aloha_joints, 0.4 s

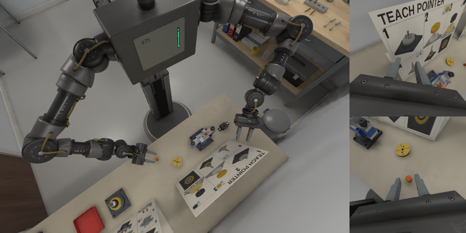R joints 60 62 -121 113 5 -17 -120, 408 -274 898, 42 51 -75, 77 -64 0, 36. L joints 82 44 -109 109 -22 -26 -82, 593 162 1047, 54 -46 -71, -64 -77 1, 38. Torso joints 902. Base. Camera 617 -207 1837, -36 17 -92, 52 86 -4
[1.429, 0.762, -1.897, 1.898, -0.391, -0.451, -1.438, 0.34, 1.047, 1.087, -2.116, 1.980, 0.092, -0.305, -2.099, 0.33, 0.902, 0.000, 0.000, 0.000]

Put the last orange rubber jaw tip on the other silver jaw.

[1.428, 0.761, -1.897, 1.897, -0.391, -0.453, -1.438, 0.34, 1.033, 1.062, -2.111, 1.954, 0.101, -0.304, -2.096, 0.33, 0.902, 0.000, 0.000, 0.000]
